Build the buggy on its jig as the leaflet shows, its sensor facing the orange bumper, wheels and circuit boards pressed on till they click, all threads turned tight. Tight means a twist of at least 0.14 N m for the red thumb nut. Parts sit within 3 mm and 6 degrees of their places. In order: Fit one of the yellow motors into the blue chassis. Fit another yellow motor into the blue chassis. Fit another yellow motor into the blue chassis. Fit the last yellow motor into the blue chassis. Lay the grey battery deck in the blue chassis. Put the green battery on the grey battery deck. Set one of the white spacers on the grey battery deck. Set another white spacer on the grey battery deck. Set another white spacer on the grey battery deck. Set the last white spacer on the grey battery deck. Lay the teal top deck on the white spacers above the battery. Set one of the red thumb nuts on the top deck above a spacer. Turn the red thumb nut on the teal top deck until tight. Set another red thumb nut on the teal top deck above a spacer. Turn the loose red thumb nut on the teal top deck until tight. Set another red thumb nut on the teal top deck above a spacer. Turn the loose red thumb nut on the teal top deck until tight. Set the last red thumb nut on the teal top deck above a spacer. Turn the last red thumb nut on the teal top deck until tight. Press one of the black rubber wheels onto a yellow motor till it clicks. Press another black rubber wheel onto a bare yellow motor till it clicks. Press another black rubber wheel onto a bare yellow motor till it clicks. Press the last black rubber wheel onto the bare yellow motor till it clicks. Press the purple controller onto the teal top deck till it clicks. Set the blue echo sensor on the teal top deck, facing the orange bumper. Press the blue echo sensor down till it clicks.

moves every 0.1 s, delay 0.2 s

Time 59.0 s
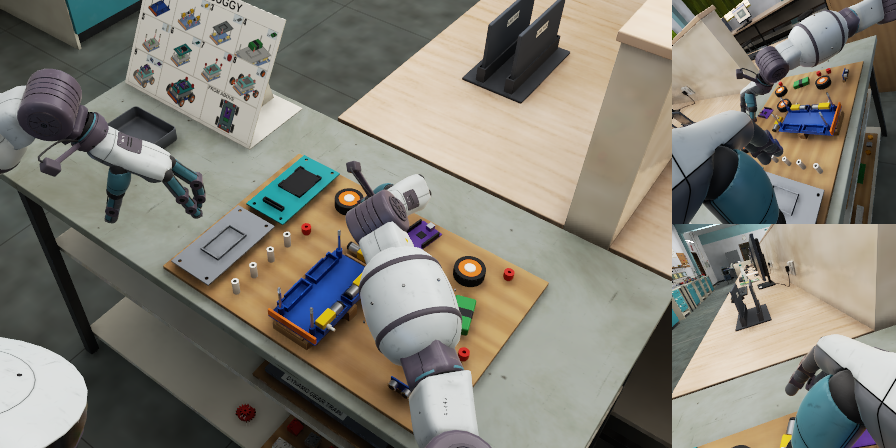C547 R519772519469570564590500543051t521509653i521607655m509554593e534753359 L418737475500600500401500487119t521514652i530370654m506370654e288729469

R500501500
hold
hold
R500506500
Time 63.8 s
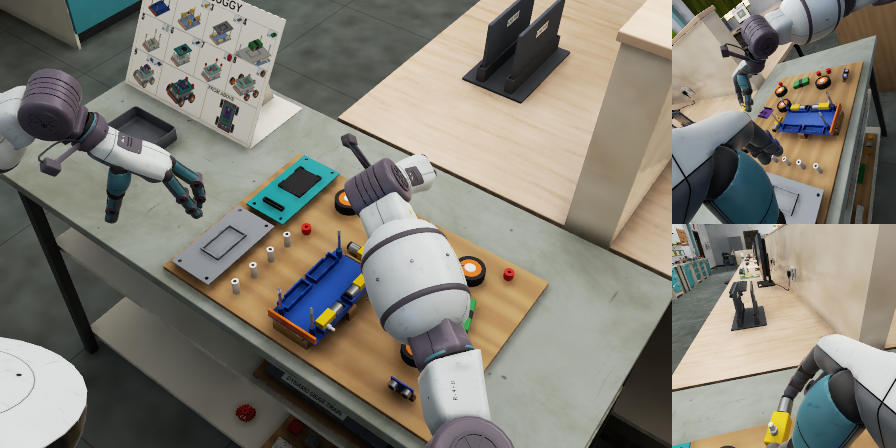C547 R521754505478586547588497547037t521521653i521600654m509556578e537735357 L418737475500600500401500487119t521514652i530370654m506370654e288729469

R504499448473495484500e503464491
R505499448472495484500
R504500448472495484500
R503503449472495485500
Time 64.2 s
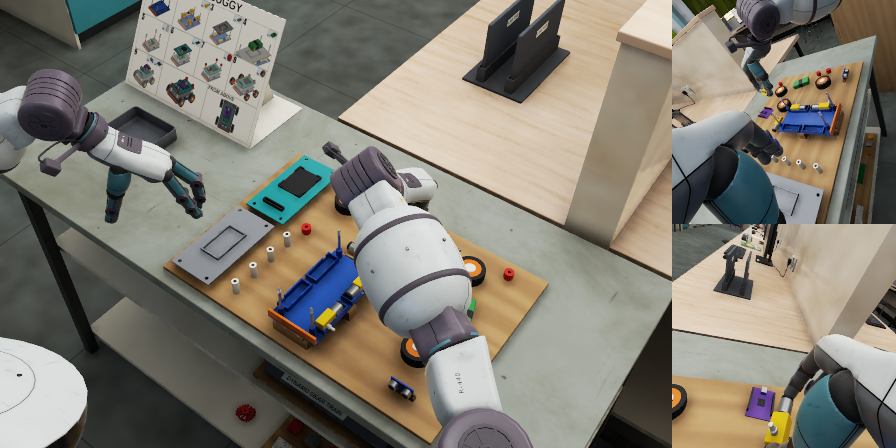C547 R524754485495599516585496553037t521521653i521600654m509556578e539725353 L418737475500600500401500487119t521514652i530370654m506370654e288729469

R503508455475496486500e499481496
R503515463479497488500e499485497
R502523474485498492500
R501530485491499495500
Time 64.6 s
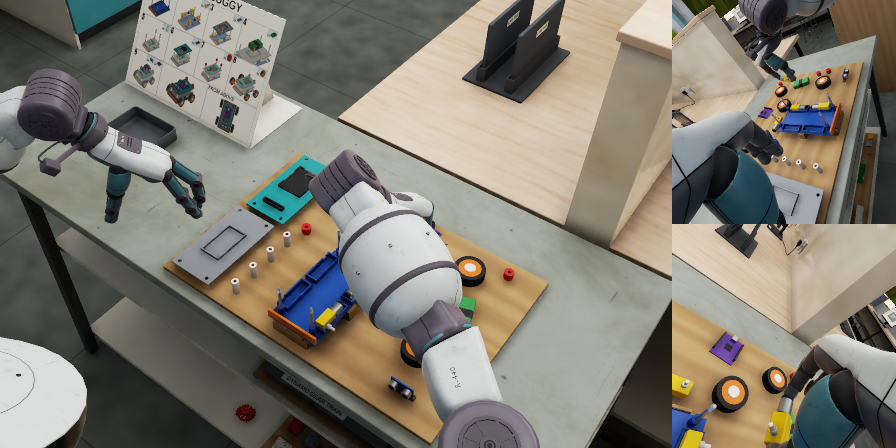C547 R526756462518596479580498559037t521521653i521600654m509556578e539714350 L418737475500600500401500487119t521514652i530370654m506370654e288729469

R501535494495499498500
R500535498
R500532500t502514498e501513501
R500527500
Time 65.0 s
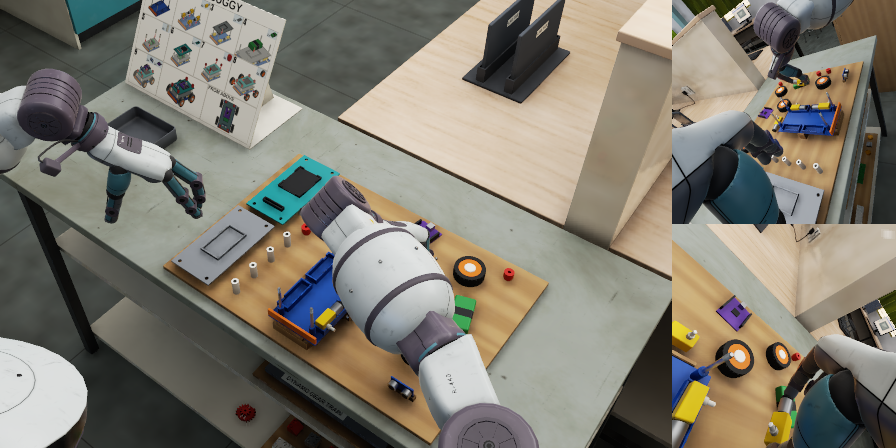C547 R527768457522593472580499561037t521521653i521600654m509556578e540717350 L418737475500600500401500487119t521514652i530370654m506370654e288729469

R499519500
R500513500
R500505500
hold
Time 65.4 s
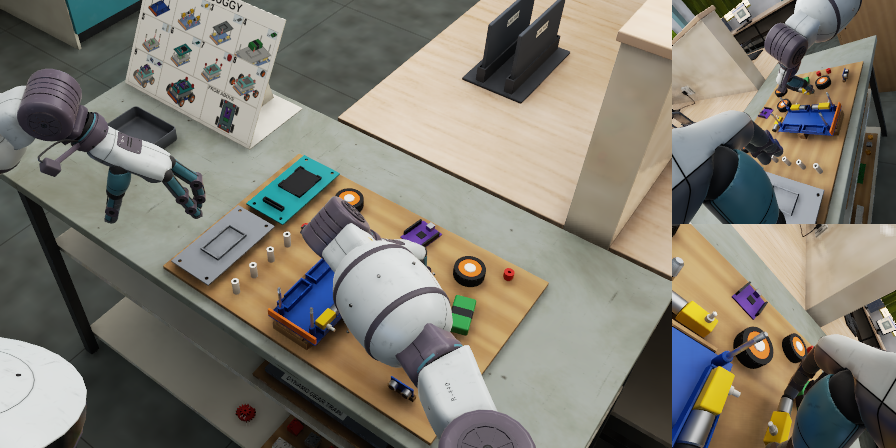C547 R527778457522593471579500561037t522521653i521600654m509556578e540723350 L418737475500600500401500487119t521514652i530370654m506370654e288729469

hold
R500500500
hold
R501502500501501500500
R500504500
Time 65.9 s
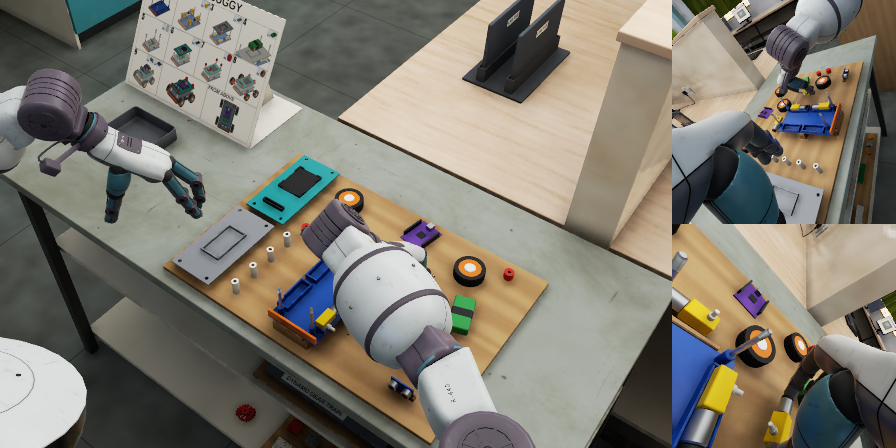C547 R527779457522593471579500561037t522521653i521600654m509556578e540723350 L418737475500600500401500487119t521514652i530370654m506370654e288729469

R500505500502500501500
R500504500
R501503500501500500500
R500501500
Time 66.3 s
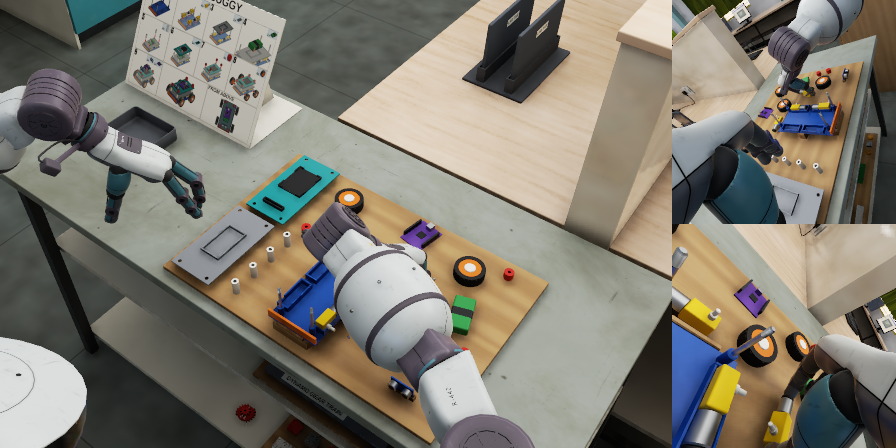C547 R527780457521594473580499560037t522521653i521600654m509556578e540724350 L418737475500600500401500487119t521514652i530370654m506370654e288729469

hold
hold
Rt500511499i501489499
Rt500504500i500496500
Rt500499500i500501500
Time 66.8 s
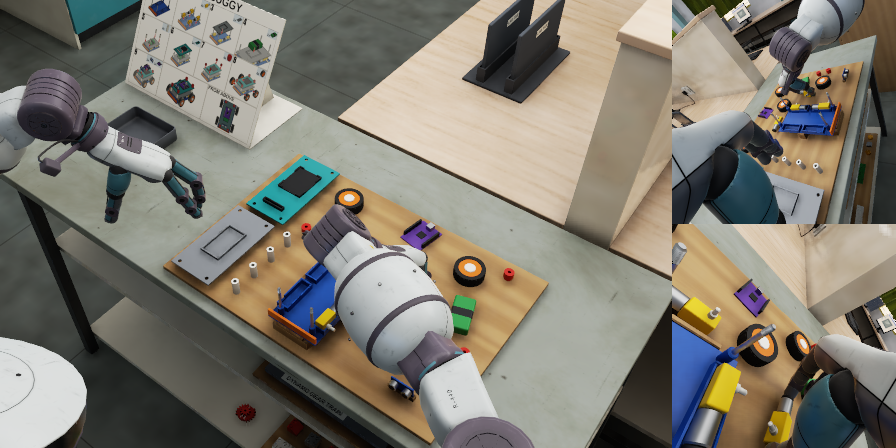C547 R527781457522594473580499560037t522521653i521600654m509556578e541725349 L418737475500600500401500487119t521514652i530370654m506370654e288729469

hold
R500500500t500499500i500501500
Rt500499500
Rt500497500i500503500
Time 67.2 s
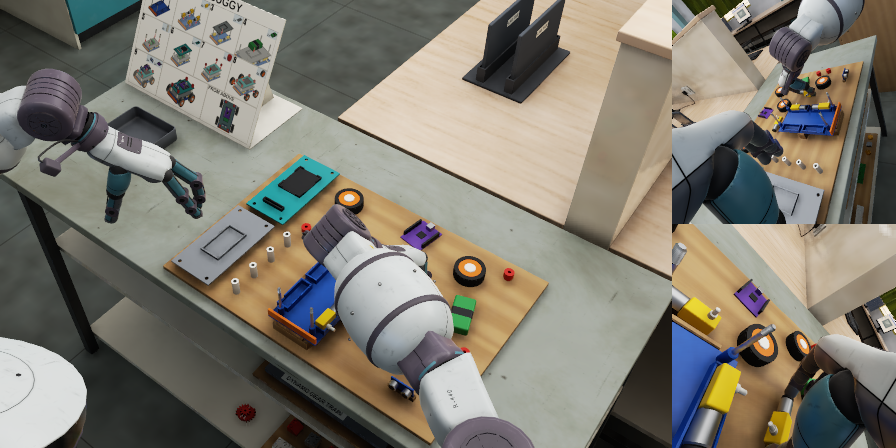C547 R527781457522594473580499560040t522519653i521602654m509556578e541725349 L418737475500600500401500487119t521514652i530370654m506370654e288729469

Rt500491500i500507500m500499504
Rt500491500m500498508
Ri501503500m500498509
Ri501499500m500499509
Rt500499500i500499500m500500506
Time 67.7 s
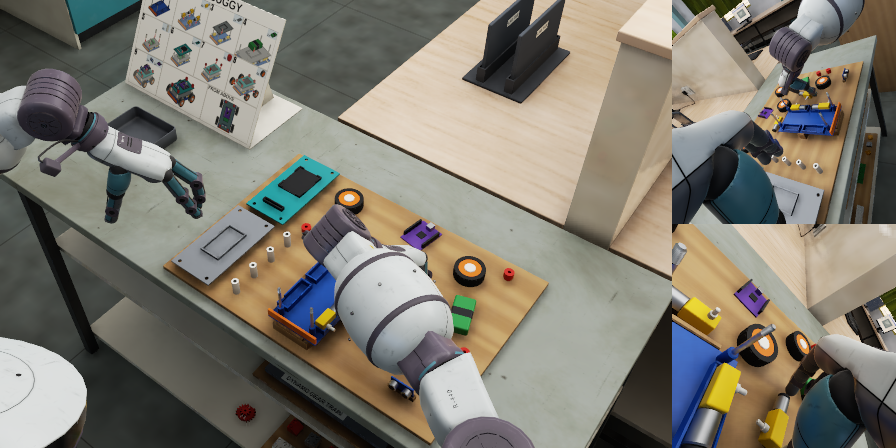C547 R527781457522594473580499560049t522512653i521608654m509555582e541725349 L418737475500600500401500487119t521514652i530370654m506370654e288729469

Rm500501504
Rm500501502
hold
hold
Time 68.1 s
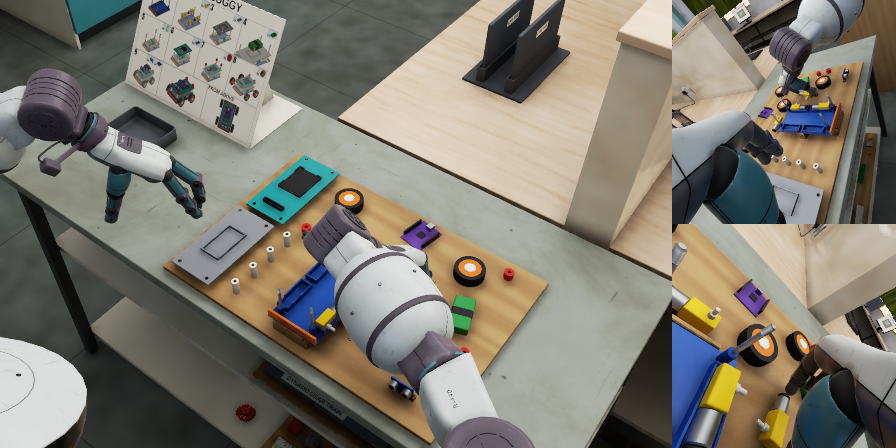C547 R527781457522594473580499560051t522509653i521607654m509554592e541725349 L418737475500600500401500487119t521514652i530370654m506370654e288729469

R500492500
R500485500
R499481500500497501500m500500501e501489496
R499484500501493502500e504490489
R500489499501486504500
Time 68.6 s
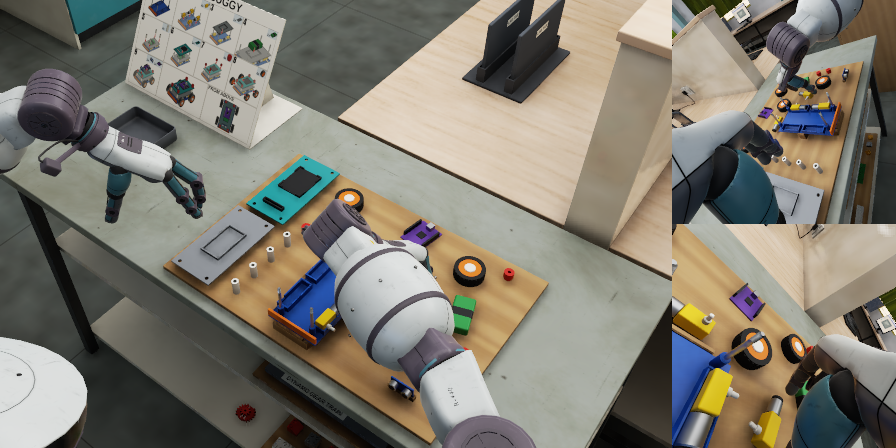C547 R527776457522594474579499561051t522509653i521607654m509554592e541722349 L418737475500600500401500487119t521514652i530370654m506370654e288729469

R501495498502479505500t500502500i500498500
R501500498502474507500t500506500i500494500
R501501498503471508500t500509500i500491500e513508463
R501500498503469509500t500511500i500489500
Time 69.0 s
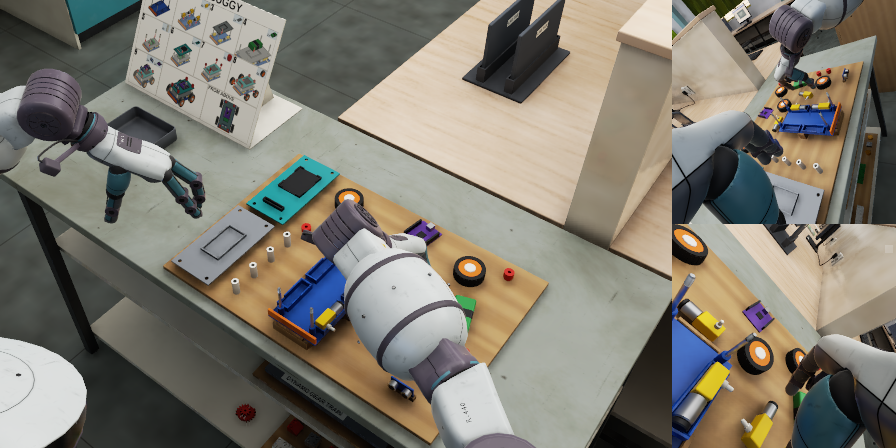C547 R527773457522595480563501578050t522510653i521606654m509554593e543722342 L418737475500600500401500487119t521514652i530370654m506370654e288729469

R501499498503469509500t500511500i501489500
R501499498504469509500t500510500i501489500
R502500498504469509500t500509500i501490500e506512474
R502501499503470509500t500507500i500496500
